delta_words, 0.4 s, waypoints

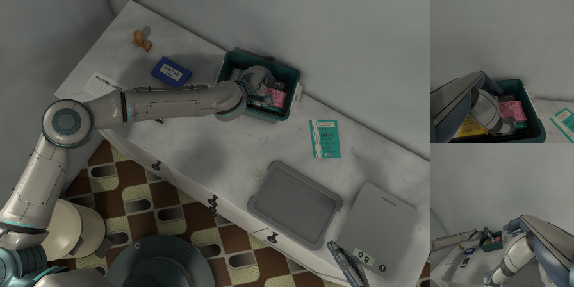R 160 603 -47, -59 54 59, 64 -13 76, 93, tips 15 -10 122, 21 103 119, 4 105 123, -13 105 119, -28 101 98. L 155 884 413, 55 83 -3, -10 3 -99, 34, tips 15 -11 122, 15 -84 123, 6 -36 86, -9 -31 76, -18 -31 68. Camera 1010, 0 96 28, 100 0 0

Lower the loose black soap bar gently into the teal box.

R right 0 L left 34 up 14 near 1 ccw 24 open 7t500505500i500495499m500500500r500499502l500498503
